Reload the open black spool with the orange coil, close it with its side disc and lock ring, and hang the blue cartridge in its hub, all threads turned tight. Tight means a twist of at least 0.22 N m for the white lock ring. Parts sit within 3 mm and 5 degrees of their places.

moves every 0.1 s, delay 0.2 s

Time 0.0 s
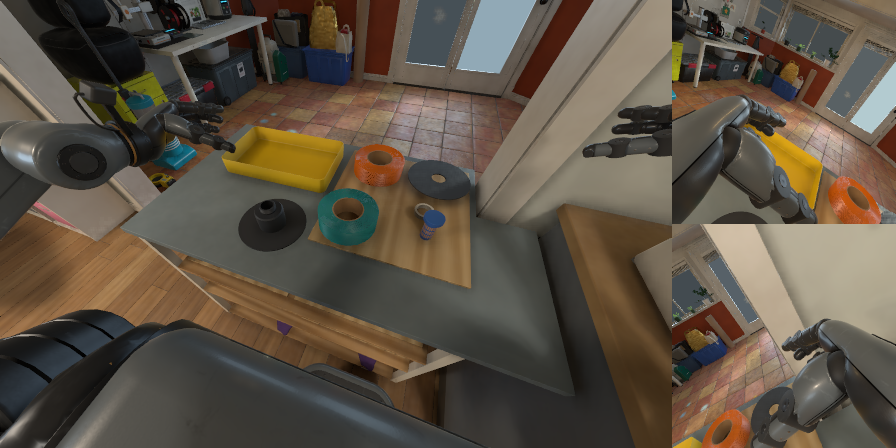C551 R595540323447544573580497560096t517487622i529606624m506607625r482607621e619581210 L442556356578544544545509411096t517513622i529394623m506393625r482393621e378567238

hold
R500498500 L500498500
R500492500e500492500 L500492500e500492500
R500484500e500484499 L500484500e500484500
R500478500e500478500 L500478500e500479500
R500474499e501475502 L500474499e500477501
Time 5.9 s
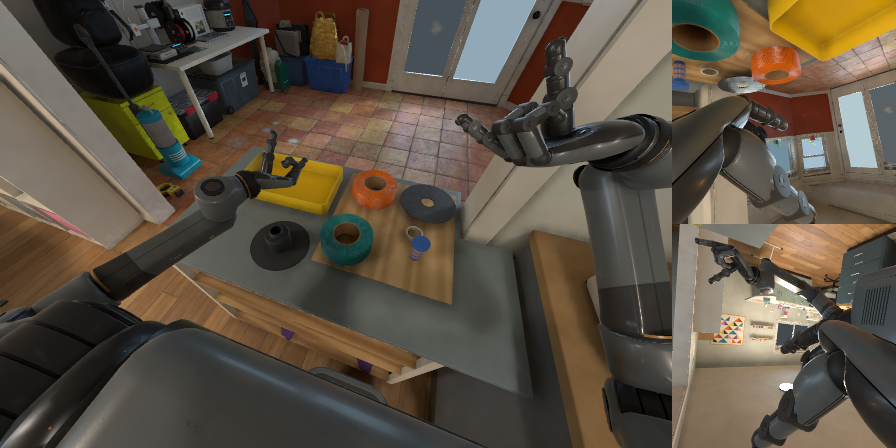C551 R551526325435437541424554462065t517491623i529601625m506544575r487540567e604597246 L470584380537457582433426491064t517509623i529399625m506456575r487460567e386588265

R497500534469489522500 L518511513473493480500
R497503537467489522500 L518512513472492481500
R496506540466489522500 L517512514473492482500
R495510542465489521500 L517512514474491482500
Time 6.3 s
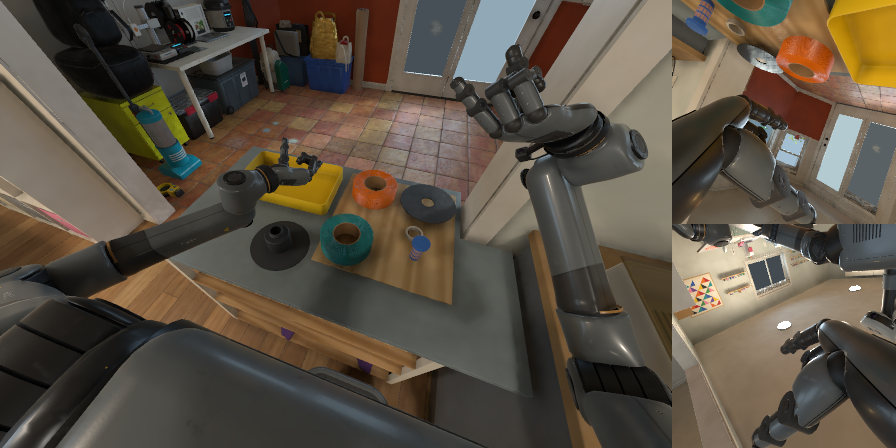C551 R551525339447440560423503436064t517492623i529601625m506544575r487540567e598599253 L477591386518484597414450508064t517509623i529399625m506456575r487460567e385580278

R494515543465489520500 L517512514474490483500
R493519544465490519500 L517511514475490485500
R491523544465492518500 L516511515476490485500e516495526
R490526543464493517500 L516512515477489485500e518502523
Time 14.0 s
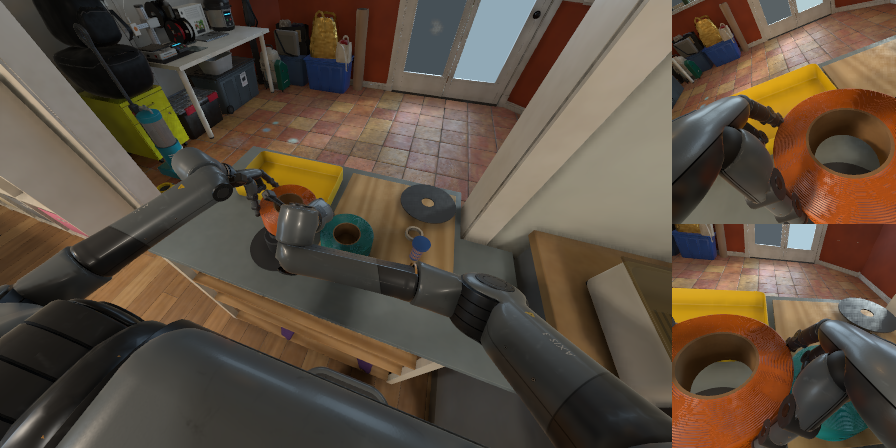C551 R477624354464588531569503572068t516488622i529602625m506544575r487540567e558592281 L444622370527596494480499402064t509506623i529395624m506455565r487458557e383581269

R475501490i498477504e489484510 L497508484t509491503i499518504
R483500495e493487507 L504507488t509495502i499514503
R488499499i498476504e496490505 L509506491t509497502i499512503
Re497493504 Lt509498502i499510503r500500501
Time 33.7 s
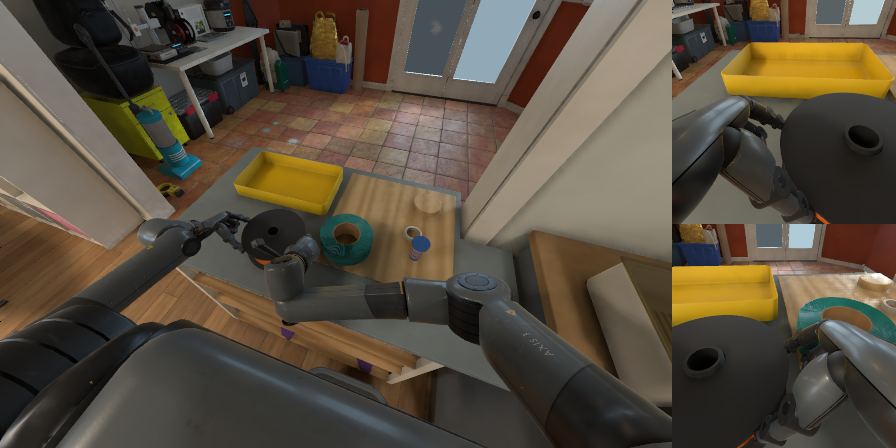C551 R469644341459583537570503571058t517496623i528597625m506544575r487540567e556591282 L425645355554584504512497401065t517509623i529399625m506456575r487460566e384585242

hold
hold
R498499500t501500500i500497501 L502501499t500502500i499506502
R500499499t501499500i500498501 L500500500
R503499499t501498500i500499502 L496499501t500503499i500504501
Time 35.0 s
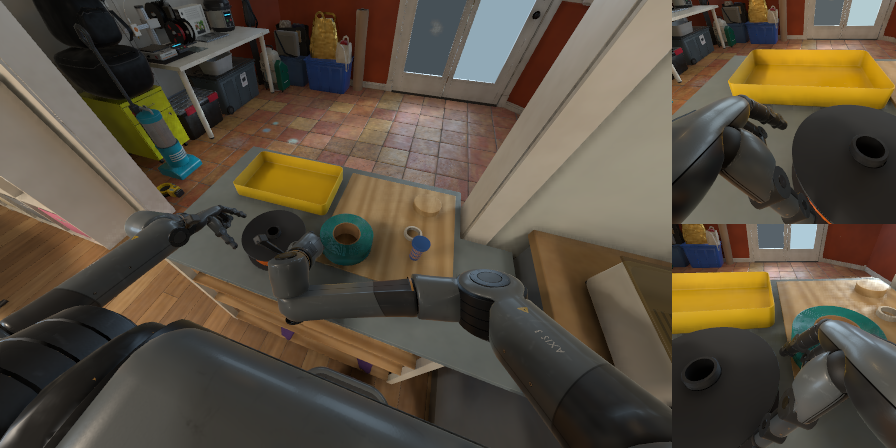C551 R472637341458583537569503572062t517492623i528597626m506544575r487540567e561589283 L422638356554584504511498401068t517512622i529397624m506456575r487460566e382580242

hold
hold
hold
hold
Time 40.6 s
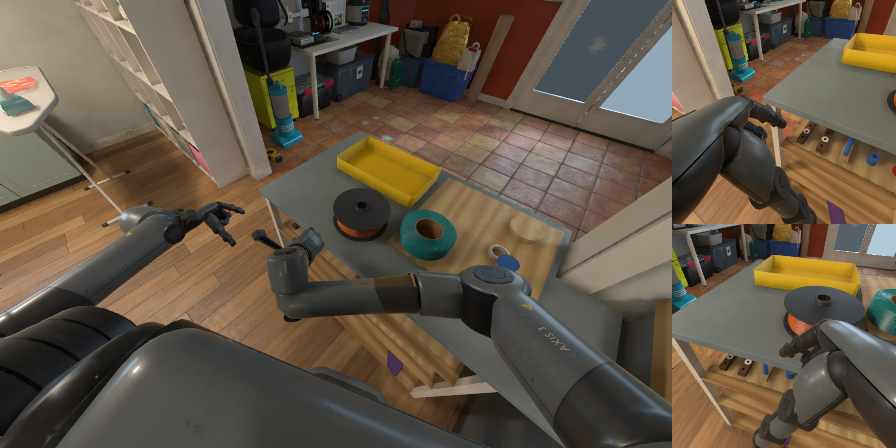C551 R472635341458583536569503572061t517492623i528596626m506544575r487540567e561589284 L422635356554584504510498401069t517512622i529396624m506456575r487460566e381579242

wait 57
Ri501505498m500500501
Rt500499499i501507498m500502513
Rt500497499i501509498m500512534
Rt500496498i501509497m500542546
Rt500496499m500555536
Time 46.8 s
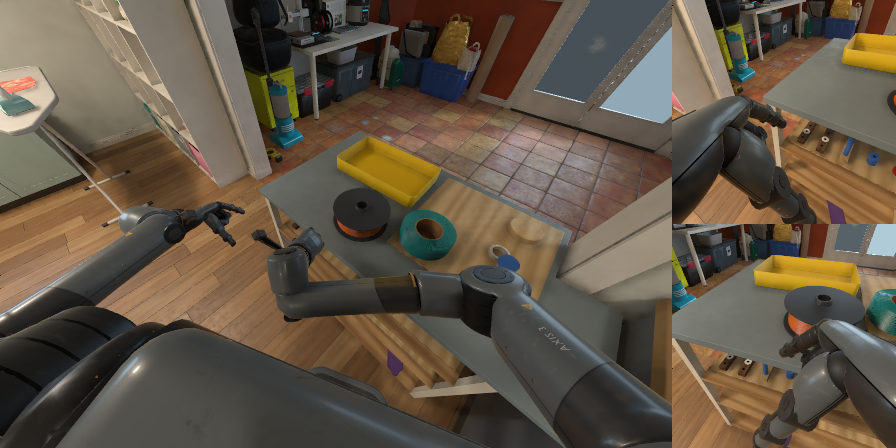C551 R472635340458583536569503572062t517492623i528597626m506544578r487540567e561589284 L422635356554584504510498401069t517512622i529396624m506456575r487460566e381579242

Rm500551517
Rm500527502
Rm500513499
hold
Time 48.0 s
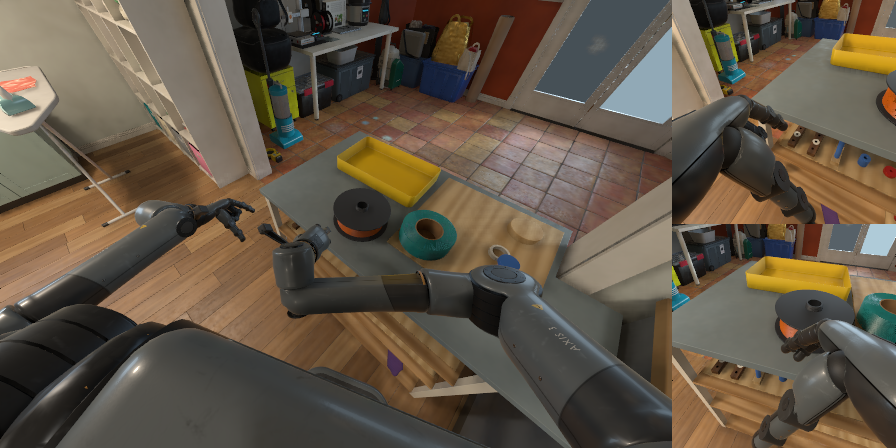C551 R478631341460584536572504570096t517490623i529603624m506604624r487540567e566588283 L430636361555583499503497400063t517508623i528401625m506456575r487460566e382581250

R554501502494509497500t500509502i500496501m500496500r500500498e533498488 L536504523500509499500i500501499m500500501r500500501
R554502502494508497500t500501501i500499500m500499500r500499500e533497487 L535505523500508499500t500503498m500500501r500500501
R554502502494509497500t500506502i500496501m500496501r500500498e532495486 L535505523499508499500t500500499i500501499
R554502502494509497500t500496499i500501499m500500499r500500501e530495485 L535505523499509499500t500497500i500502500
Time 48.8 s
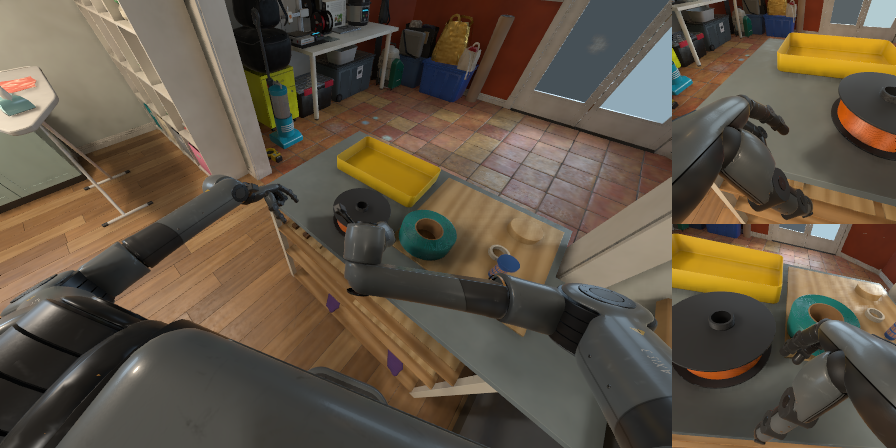C551 R524631342475592530587508548086t517496624i528598625m506598625r487540566e593584273 L460641380556581482476494403051t517500624i528409625m506456575r487460567e393590282

R554502502495509498500t500493498i500503499m500502500r500500501 L536505523499509499500t500506499
R554502502494509497500t500497500i500501500m500499500 L536505523500508499500
R555502502494509497500t500505501i500496501m500495500r500500499 L535505523500508499500i500502500
R555501502494509497500t500499500i500501500m500499500r500500501e516488487 L535506523500509499500t500501500i500500499
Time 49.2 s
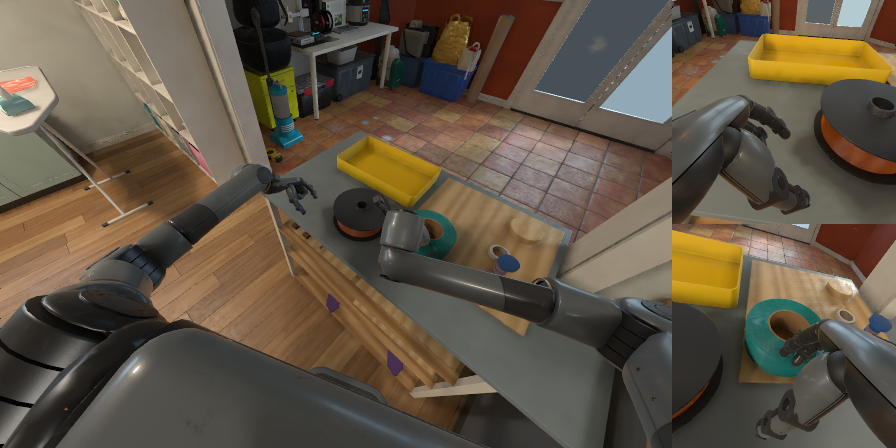C551 R547632343481595526593509536079t517500625i528596625m506595625r487540566e604581266 L475643390554579472463493407043t517495624i527414625m506456575r487460567e406593298

R555502502494509497500t500509501i500496501m500496500r500500499e514487489 L535506522500508499500t500490500i499511500m500500499r500500499
R554502503494509497500t500495498i500501499m500502500r500500501e512488490 L532509517500507500500t500499500i500501500m500501500r500501500
R554502502494509497500t500498498i500499499m500501499e510490491 L526512510500505500500t500498499m500501500r500500501
R554500502495509497500t500497498i500500499m500501500e509490492 L518514503500502500500m500500501r500500501
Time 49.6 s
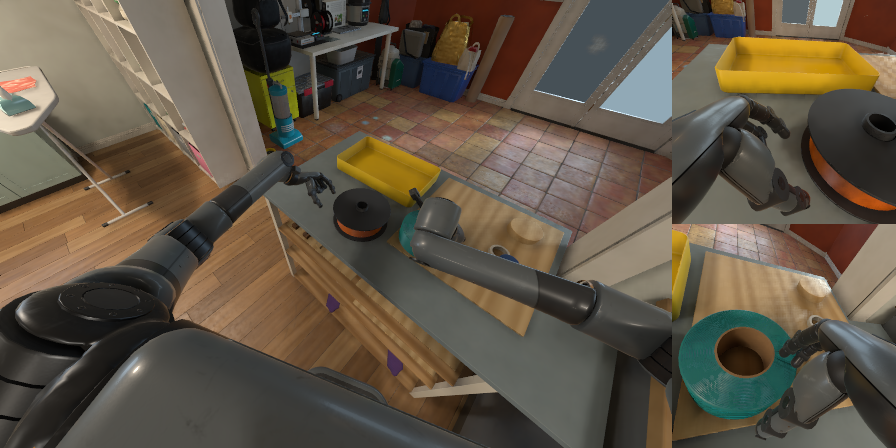C551 R571633344488597519597508522077t517500625i528595626m506592625r487540566e611576260 L491645400552578465451494413042t517494624i527416625m506456575r487460567e425592312

R554501502495508497500t500502500i500498500m500499500e507491494 L512515497500501500500
R554501502495508497500t500508501i500496500m500495500r500500499e505492497 L507512496
R554501502494509497500t500514501i499493501m500491500r500500497 L504507497
R554501503494509498500t500501500i500501500m500499500r500500501
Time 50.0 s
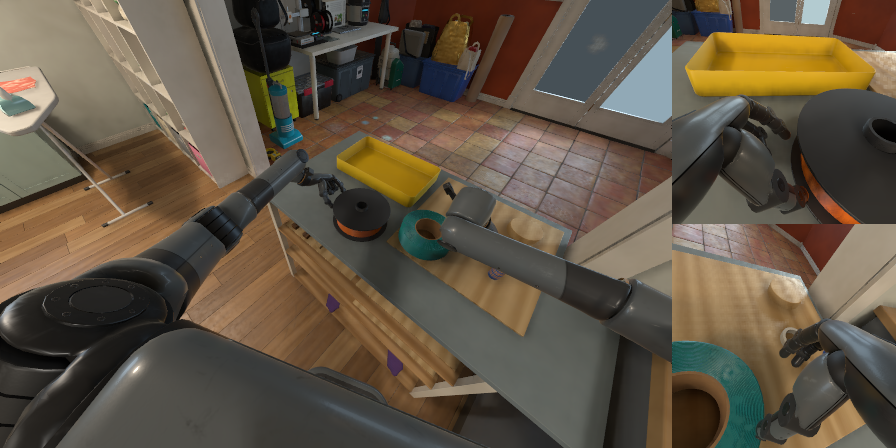C551 R595634344493599512599505509077t517500623i528594625m506593625r487540566e614572257 L499651401550578462446493416039t517492623i527416625m506456575r487460567e437590317

R552503502495509498500t500506500i500497500m500498500r500500499 L500501499
R546508501496508497500t500493499i500502499m500505500r500500502
R537514501497506497500m500503500
R524520501498504498500e494504508
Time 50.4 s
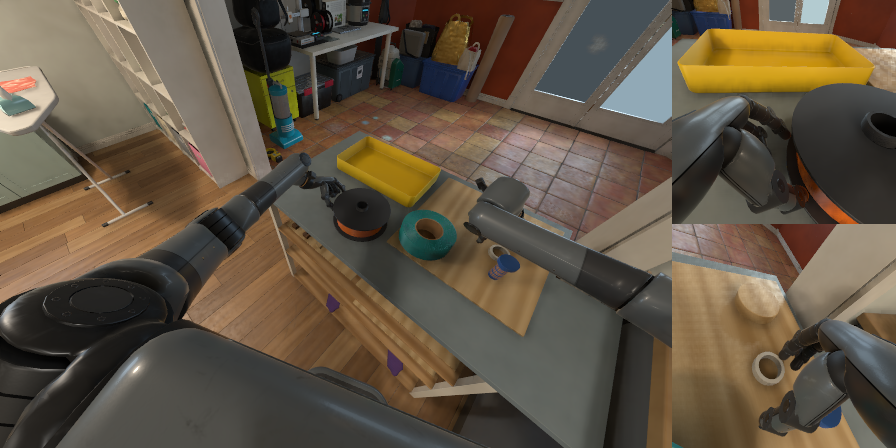C551 R619635345497600504600503495066t517507624i528591625m506588625r487540566e615570257 L501653401550578462446494416039t517492623i527416625m506456575r487460567e438591317

R513523501
R505519501 L500500500
R501513499
R499506499500500500500
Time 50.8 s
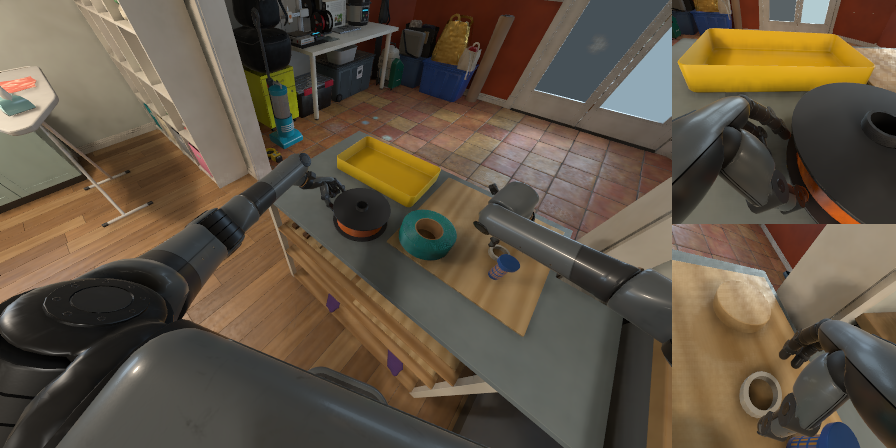C551 R630642346500600500599500489072t517503624i528591624m506591625r487540567e612572260 L500653401550578462446494416039t517492623i527416625m506456575r487460567e438591316

hold
hold
hold
R499505501
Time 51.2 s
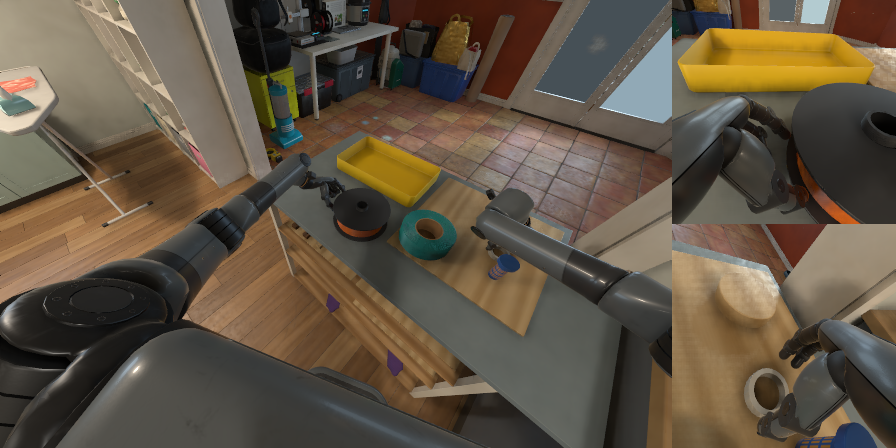C551 R631646346500600500599500489072t517502624i528591624m506591625r487540567e612574260 L501653401550578462446494416039t517492623i527416625m506456575r487460567e438591317

R498510501t500503500i500496500m500497500
R498512500t500509500i499491500m500492500
R500511500t500505500i500498500m500496500
R500508500t500506500i500497500m500497500r500500499
R500505500t500501500i500497500m500498500r500500501
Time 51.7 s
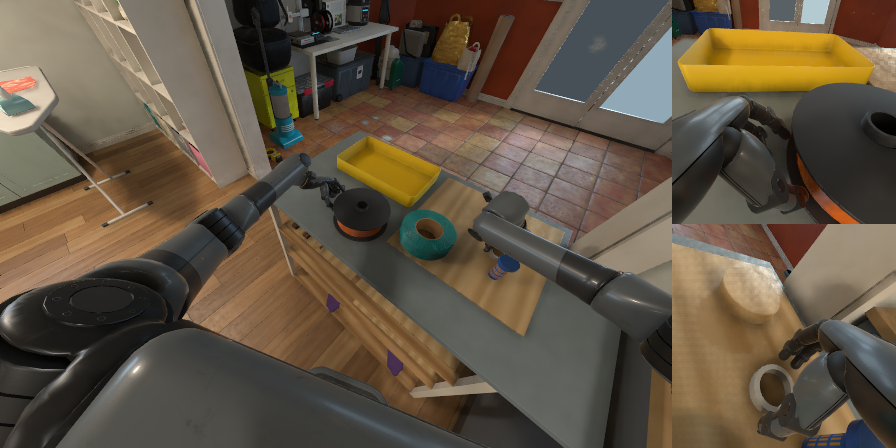C551 R630649346500600500599500489066t517505624i527588624m506588625r487540567e610575261 L501653401550578462446494416039t517492623i527416625m506456575r487460567e438591317

R500502500500500499500t500504500i499495500m500495500r500500501
Rt500504500i499495500m500495500r500500501
Ri500496500m500495500
Rt500504500i500498500m500499500r500500499
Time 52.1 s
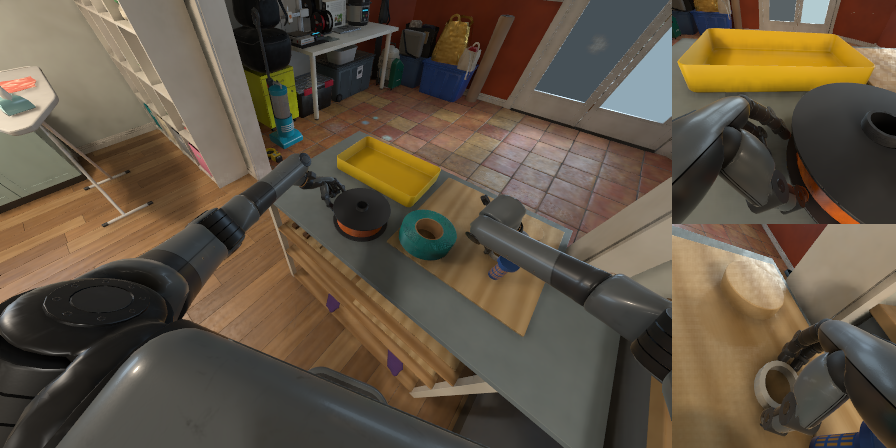C551 R630652346500600500599500489057t517510624i527583625m506584625r487540567e609577262 L501653401550578462446494416039t517492623i527416625m506456575r487460567e438591317

Rt501511499i500495500m500496499r500500497
Rt501519498i499492499m500493498
Ri499491499m500492498r500500497
Rt501519498i499489499m500490498r500500497
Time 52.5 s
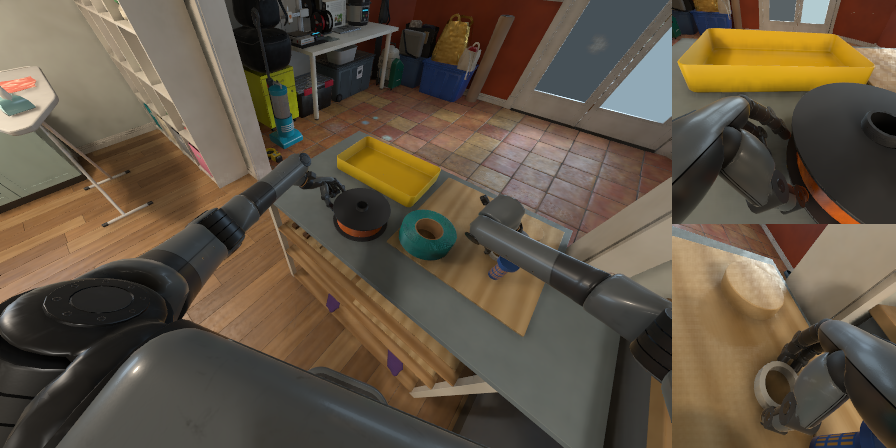C551 R630652346501600500599499489054t517512623i527582625m506581625r487540565e609577262 L501653401550578462446494416039t517492623i527416625m506456575r487460567e438591317

R500498500r500500497
R500494500r500500497
R500489500r500500497
R500482499
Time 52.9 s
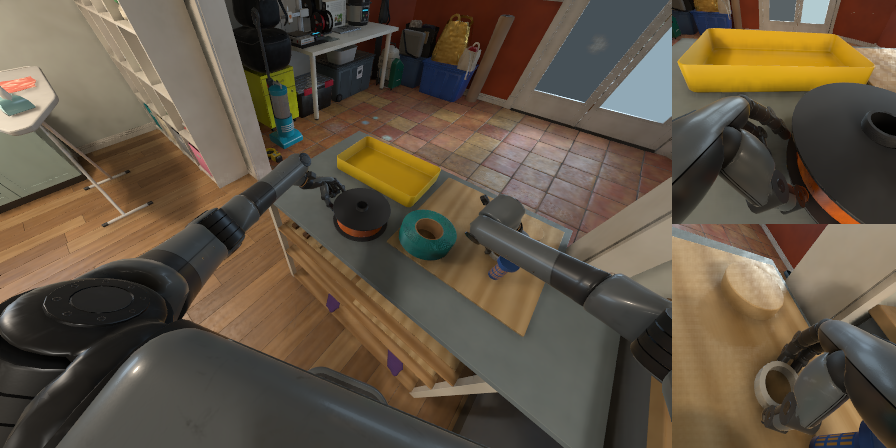C551 R630651346501600500599499489052t517512624i527581624m506580624r487540562e609576262 L501653401550578462446494416039t517492623i527416625m506456575r487460567e438591317

R500476500t502518498m500492499r500501497
R496473502500498500500i499491500e507486498
R490474503499495500500t501517498i499491499r500501498
R481478506499491500500r500501499
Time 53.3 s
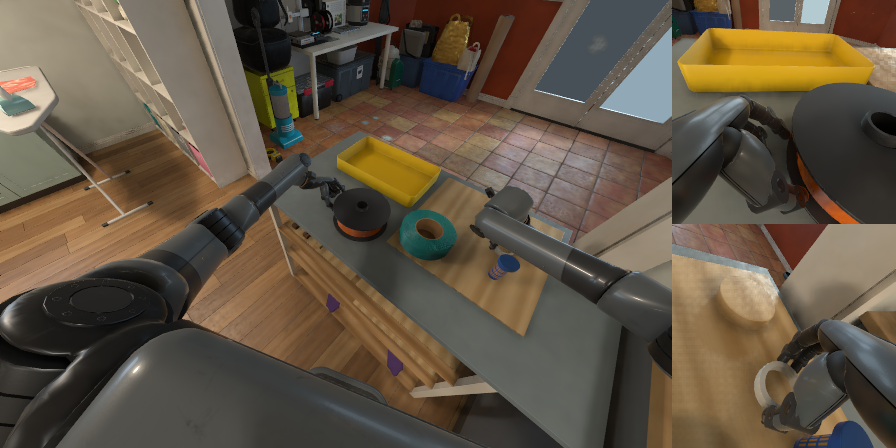C551 R630643346501600500599499489052t517512624i527581625m506580625r487541559e611574260 L500653401550578462446494416039t517492623i527416625m506456575r487460567e438591317

R473483510500487501500t501516498r500501499
R464489513500482501500
R458493515500479500500i499492499m500493498r500501499
R454496516500477500500e497497506
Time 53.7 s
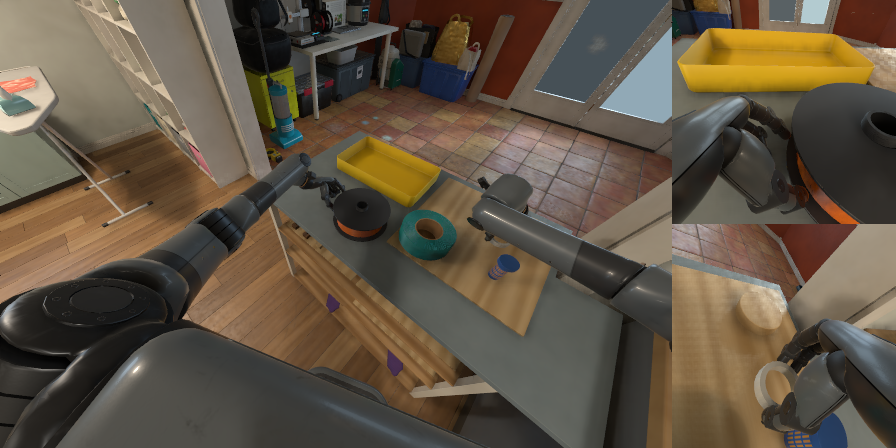C551 R621634349500600500600500505052t516512624i527581625m506580625r487542557e613569260 L501653401550578462446494416039t517492623i527416625m506456575r487460567e438591317

R453497516500477500500e496497507
R453497516500477501500m500493499e494498510
R453497516500477501500
R453497516500476500500
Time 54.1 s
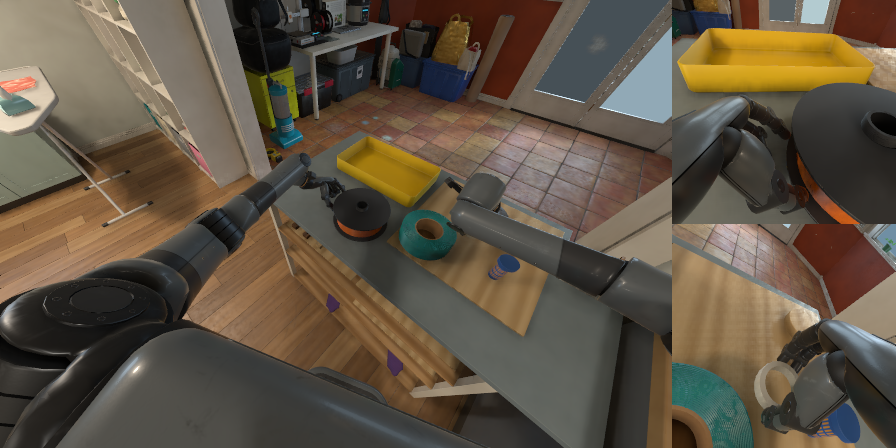C551 R601633356501600500592499538052t516512624i527581624m506580624r486543556e612569263 L501653401550578462446494416039t517492623i527416625m506456575r487460567e438591317

R453496516500476500500
R454496516500477501500e490498513
R454497516500477501500e489497514
R454497516501477501500e488498514
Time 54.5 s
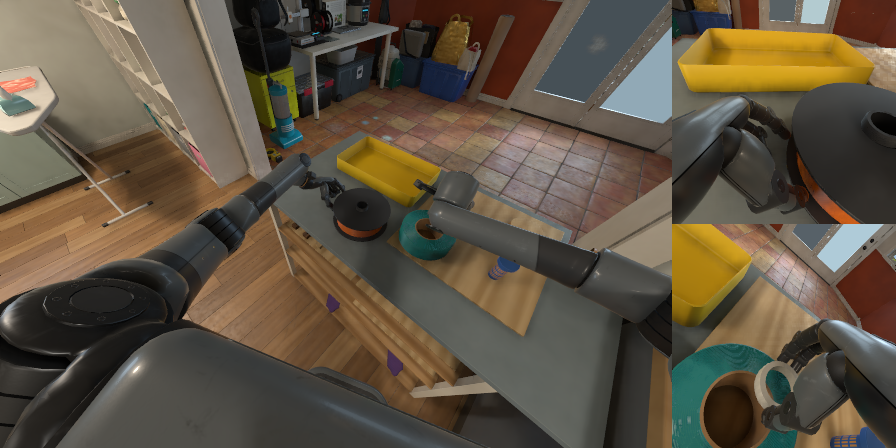C551 R581631363501600500573500568052t516512624i527581624m506581625r486543556e608569268 L501653401550578462446494416039t517492623i527416625m506456575r487460567e438591317

R453497516501477501500e487499514
R454497516500477500500
R454497515500477500500
R454496516500477501500
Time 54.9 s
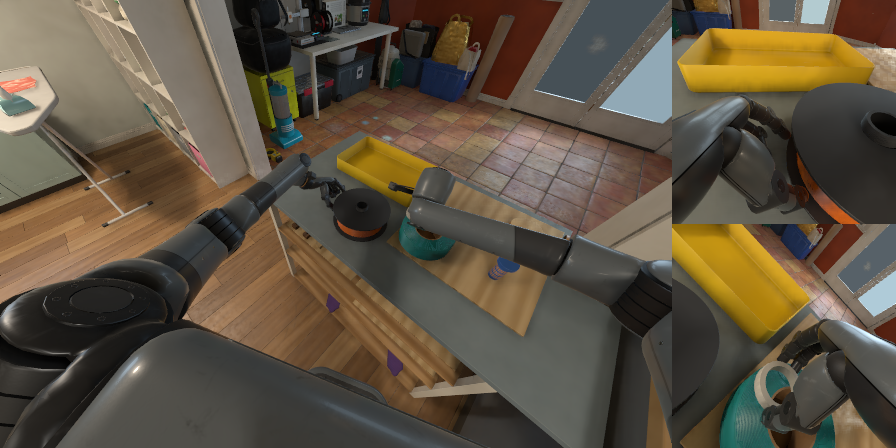C551 R560630370500600500546500589052t516512624i527581624m506581625r486543556e603568274 L501653401550578462446494416039t517492623i527416625m506456575r487460567e438591317

R454497516500477501500e480496516
R454497516501477500500t503516498e478494517
R455498515501477500500
R460500513500480501500
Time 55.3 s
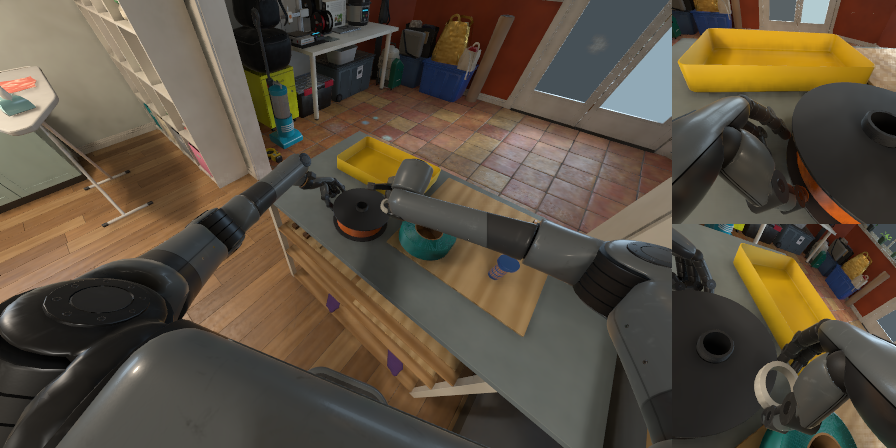C551 R540629377501600500513500599052t516512624i527581624m506581625r486543556e594567281 L500653401550578462446494416039t517492623i527416625m506456575r487460567e438591317

R467503511500483501500
R476507508500488501500
R484507506500492500500
R492507503501496500500
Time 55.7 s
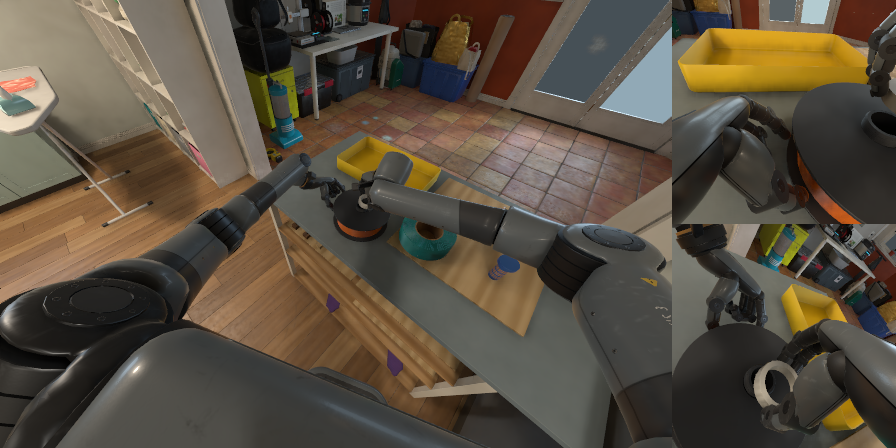C551 R524630383500600500484500599052t518512624i527581624m506580625r486543556e584566287 L501653401550578462446494416039t517492623i527416625m506456575r487460567e438591317

R498505501t500516498i499491499
R500504499
hold
hold
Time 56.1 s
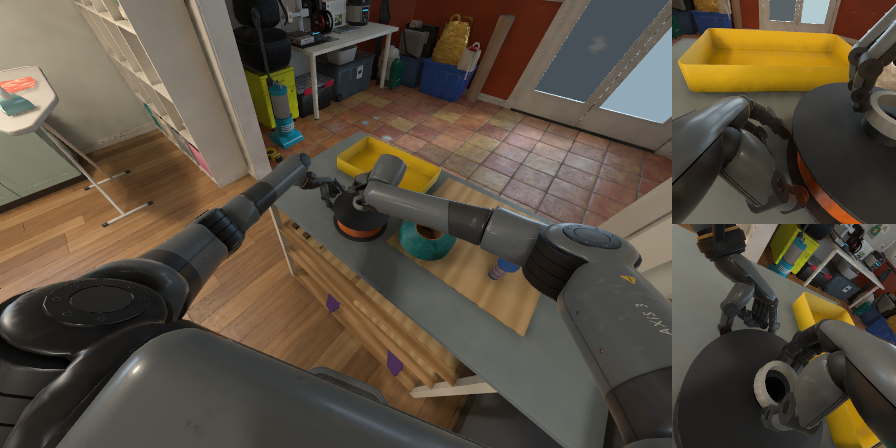C551 R521633384500600501479499598052t518512624i527581624m506581625r486543556e580568289 L501653401550578462446494416039t517492623i527416625m506456575r487460567e438591317

R500499500
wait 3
R501499500
hold
hold
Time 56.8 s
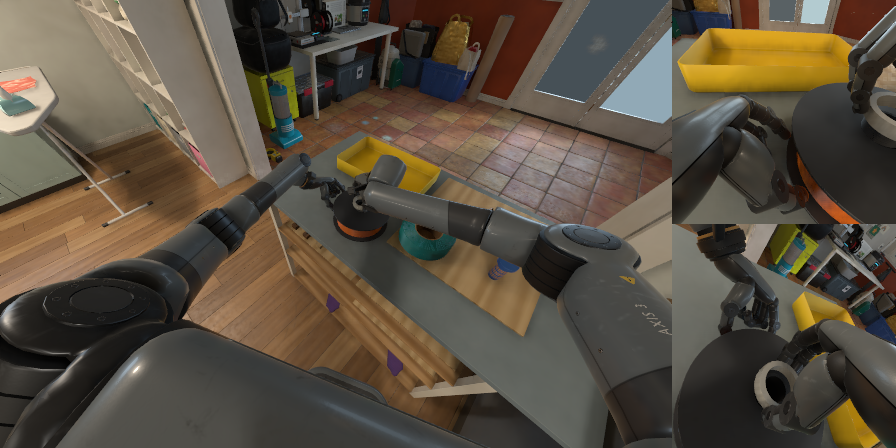C551 R521633384500600501479499598052t517512623i527581624m506581625r486543556e580568289 L501653401550578462446494416039t517492623i527416625m506456575r487460567e438591317

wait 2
R500501500
R500502500
R501504500
R501505501
R501505501
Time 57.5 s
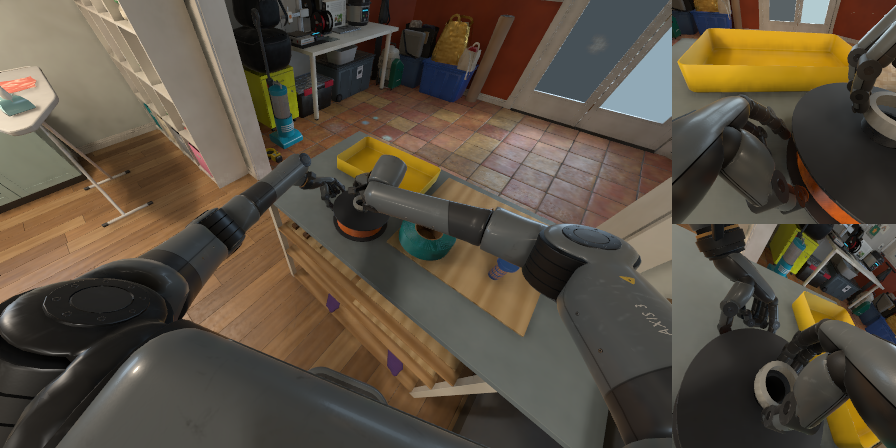C551 R521633384500600501479499598052t517512623i527581624m506581625r486543556e580568288 L501653401550578462446494416039t517492623i527416625m506456575r487460567e438591317

R500505500
R500505500
R500504500
R500503500
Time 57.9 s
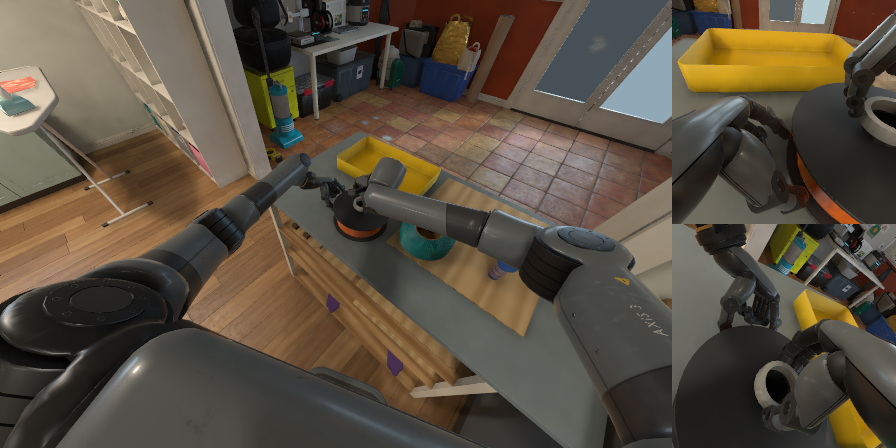C551 R521635384500600501479499598052t517512623i527581624m506581625r486543556e579569288 L501653401550578462446494416039t517492623i527416625m506456575r487460567e438591317

hold
hold
hold
R500501499499518500500e493502502 L502502498
R500501499499537500500 L503504497
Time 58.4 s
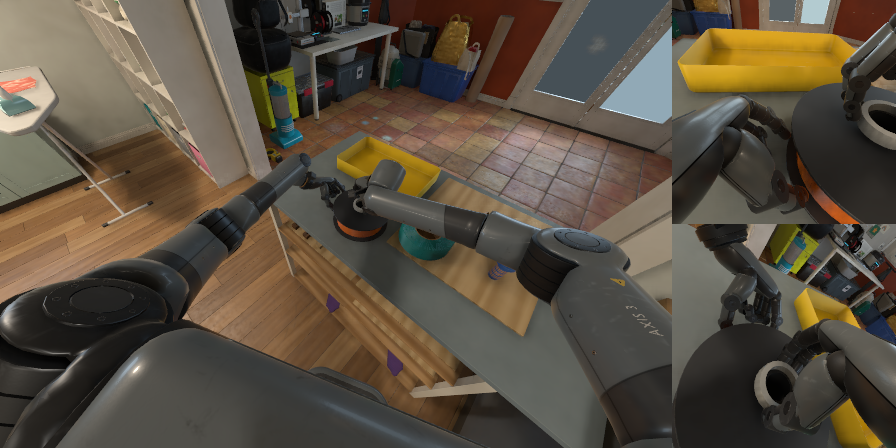C551 R521636385500600501479499598052t517512623i527581624m506581625r486543556e579570289 L501653401550578462446494416039t517492623i527416625m506456575r487460567e438591317

R500501499499544500500 L503506497
R500501499500545500500t501512499i500493500m500494499e466507507 L502505498
R500501499500545500500t500504500i500498500m500498500 L501504499
R499500499500542499500t500499500i500501500m500501500 L500504500
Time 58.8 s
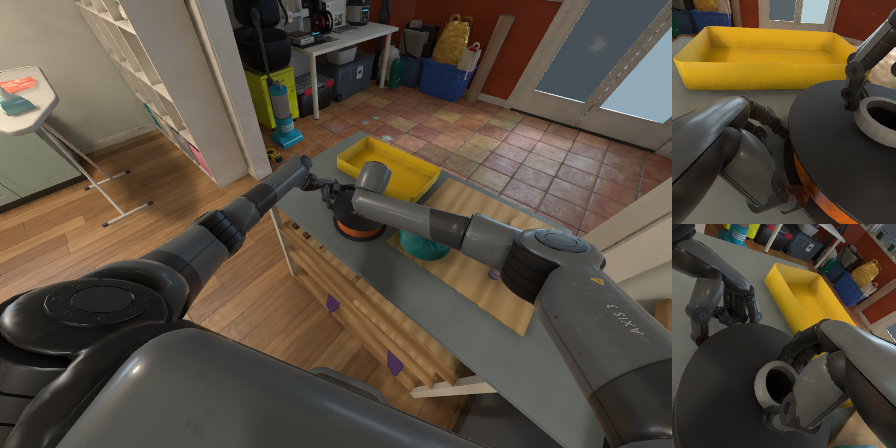C551 R522636384499600499521501598052t516512623i527581624m506581625r486543556e573572290 L502655400550578462446494416039t517492623i527416625m506456575r487460567e438592316

R499500499500527499500t500499500i500501500m500501500 L499504500t500499501
R500498499t500498500i500502500m500502500 L500505500t499499501
R501492498500501500500t500497500i500502500m500502500 L501506499
R502487497501496499500t500494500i500505500m500505500r500499502 L502507498t496498500
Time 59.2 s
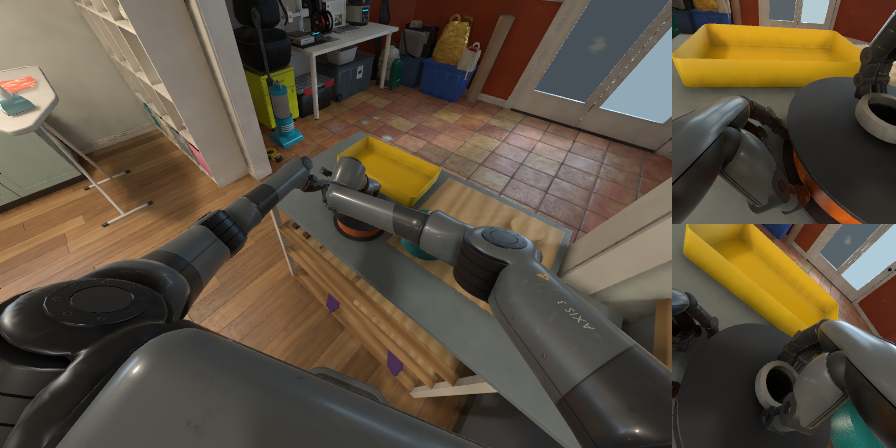C551 R522636384499600500569500572056t516511624i527583624m506583625r486543556e556574292 L502655400550578462446494416040t519492623i527416625m506456575r487460567e440592316

R502487493504484498500t500493500i501507500m500507500r500499505e535495498 L501508498
R503490489507473497500i500505500m500505500r500497507e553496492 Lt495497500
R506495484508466496500i500502500r500498507e559497486
R506497482509464496500i500499500r500499505e556496482 L502507498t494497500
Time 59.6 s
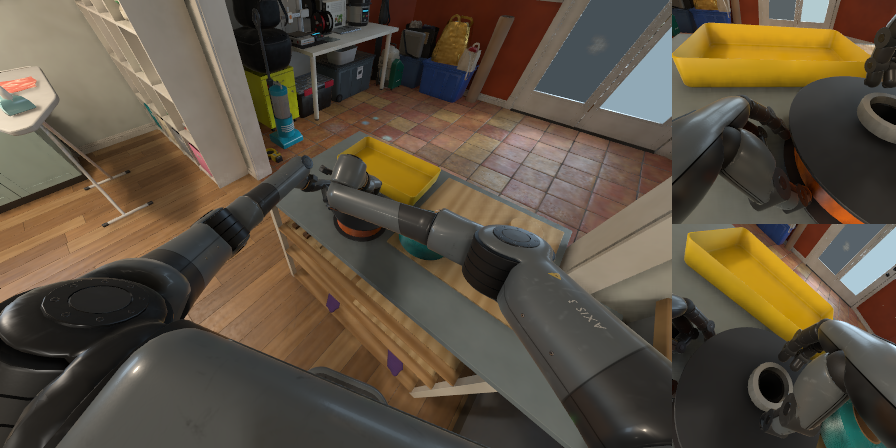C551 R522632383501600503562497578066t516506624i527588625m506588625r487542558e564573292 L502656400550578461446493416040t520493624i527416625m506456575r487460567e441591318

R504498485507469497500r500500503 Lt494497500
R502500490505478498500t501500500r500500502 Lt494496500
R501501496502488499500 Lt498495500i500505500m500500499r500500499
R500501500 L500508498t499489500i499512499m500500497r500500497
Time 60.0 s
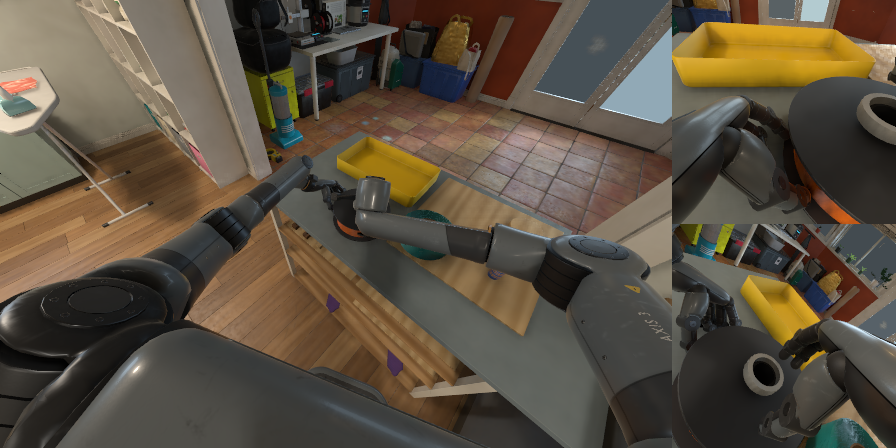C551 R523629376502599517519483597071t516503624i528590624m506590625r487540565e585571286 L502656400549578461446493416040t518493624i527416625m506456575r487460567e441591318

Lt500482499i499519498
L500508499t499483499i499513499m500500497r500500497
Lt498488499i500502500m500500497r500500497
Lt496496499i500493501m500500497r500500497
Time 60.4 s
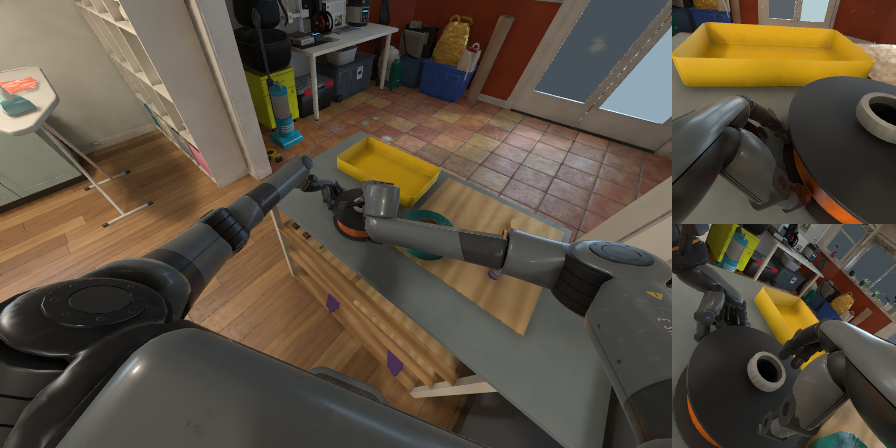C551 R524629375502598519508481598070t517503624i528590624m506590625r487540566e589570284 L502656400550578461446493416033t520491624i526426624m506456573r487460565e441591318

Lt496501500i501491501m500500497r500500497
Lt496502500i501491501m500500497r500500497
R500502502 Lt496503500i501491501m500500497r500499498
R500503503 Lt496504500i501492501m500500499r500499500
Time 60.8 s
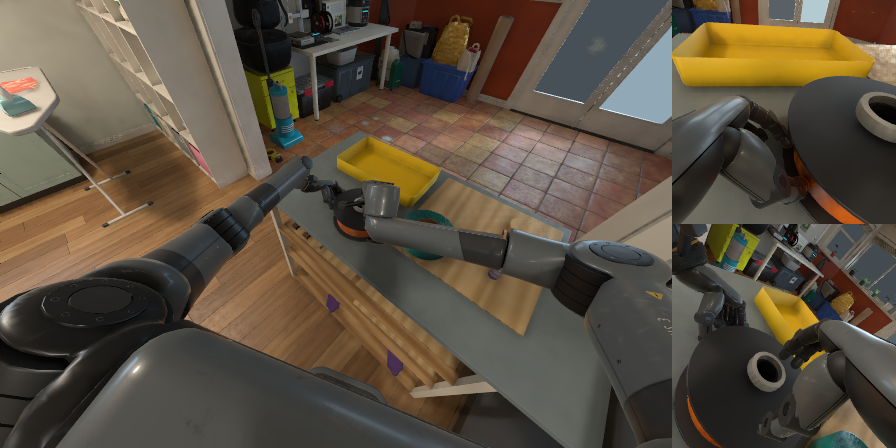C551 R524629375502598519508481598070t517503624i528590624m506590625r487540566e589570284 L502656400550578462446493416025t521484623i526429624m506456570r487460561e441592318

Lm500500501r500499502
Lt496504500m500500503r500500503
Li500495500m500500503
Lt496504500m500500503r500501502
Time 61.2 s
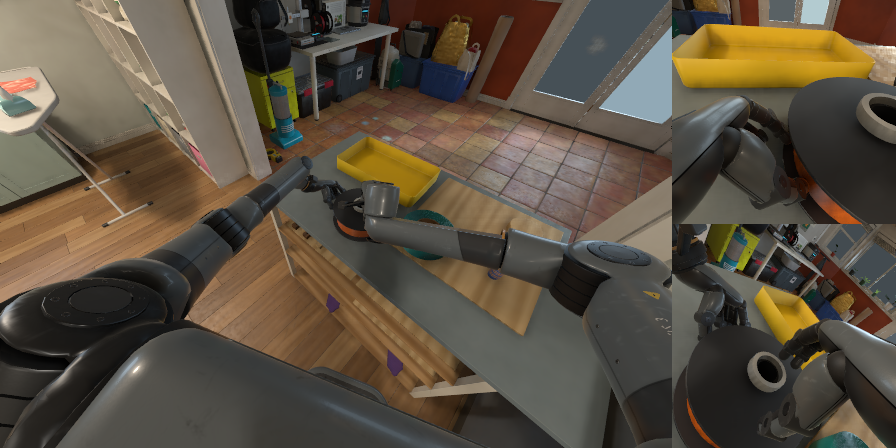C551 R524630375502598519508481598070t517503624i528590624m506590625r487540566e589571284 L502656400550578462446494416029t521486624i526423625m506456568r487459560e441592317

Rt500501500i500501500 Lr500500502
Rt519506501i501511498m500505500r500500502 Li500497500m500500502r500500502
Rt545534494i503528492m500518500r500501518
Rt556559478i505542481m500544491r498530548
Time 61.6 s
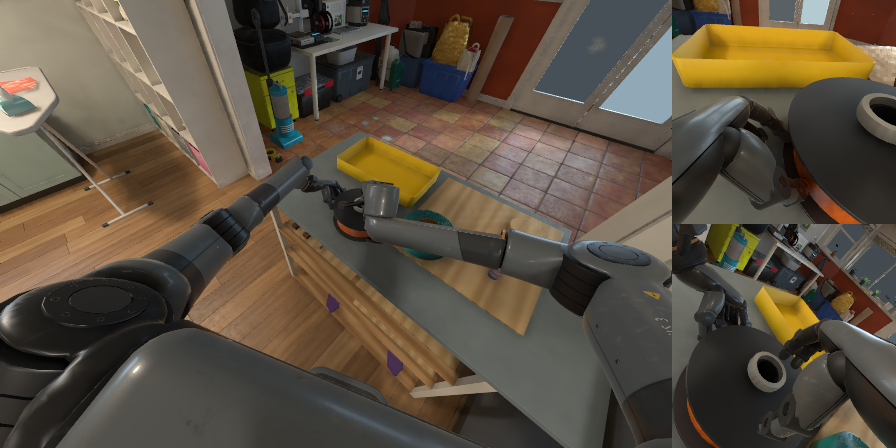C551 R524630375501598519508481598070t517503624i528590624m506590625r487540566e589571284 L502656400550578462446494416031t521486623i527420625m506456571r487459563e441592317

Rt537577460i505541474m500552482r494581544
Rt500573455i503525481m500542478r491600514
Rt485547469r493575488
Rt487519488i500504496
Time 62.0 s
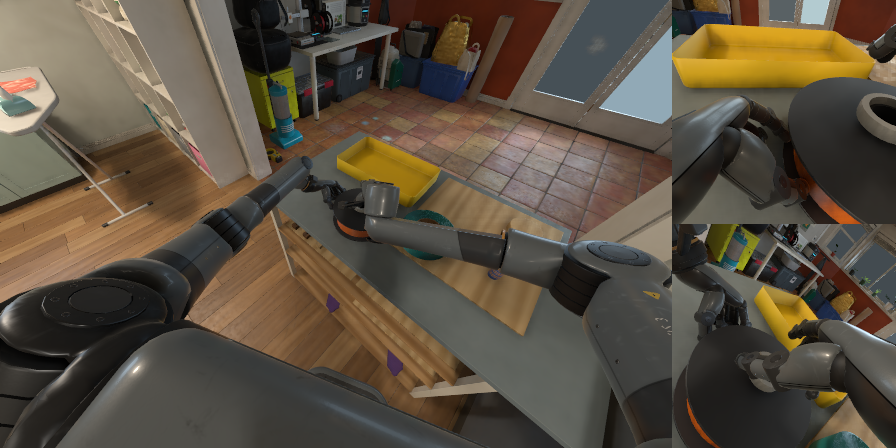C551 R524630375502598519508481598059t576554606i532630609m506630619r486565614e589571284 L502656400550578462446494416031t521486623i527420625m506456572r487459565e441592317

Rt492503501i500497503m500491508r500504496
Rt493493511i499490509m500442523r503469516
Rt486486515i497477518m500399498r508418507
Rt477481515i497474518m500404457r508403467
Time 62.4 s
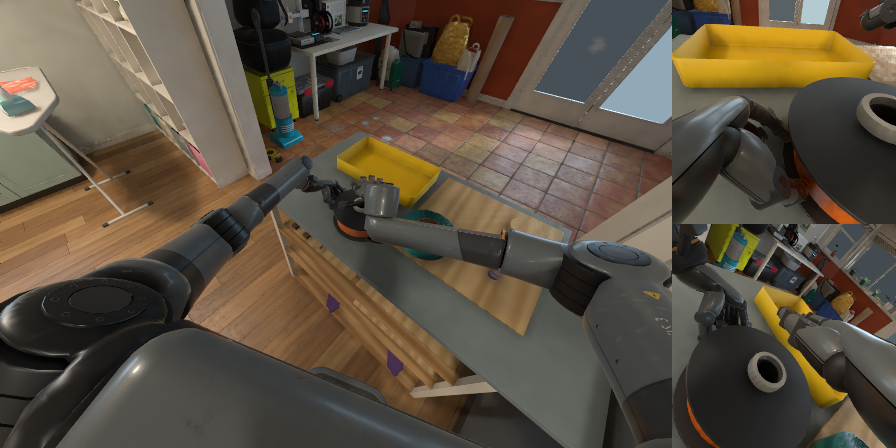C551 R524630375501598519508481598030t563599577i533641598m506649605r479639603e589571284 L502656400550578462446494416031t521486623i527420625m506456572r487459565e441592317

Rt480485509m500444440r505431442
Rt486493502r501474452
Rt495495502i499495502
Rt497498501m500500495r500500494
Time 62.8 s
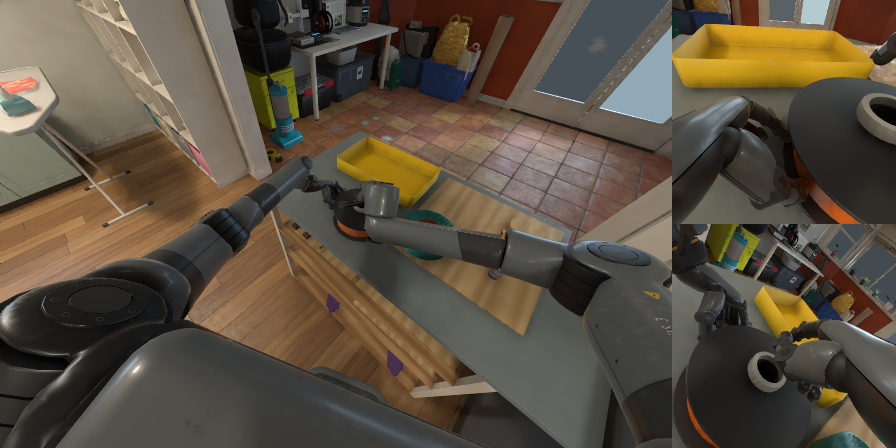C551 R524630375502598519508481598000t542582593i530615618m506541580r487539582e589571284 L502656400550578462446494416031t521486623i527420625m506456572r487459565e441592317

R500503501r500501495 L499506498
R500511501501500500500t499499502 L500500499t496504500
R500518501t499499500r500501498 L500494500i500498500
R500518501 L498493501m500500501
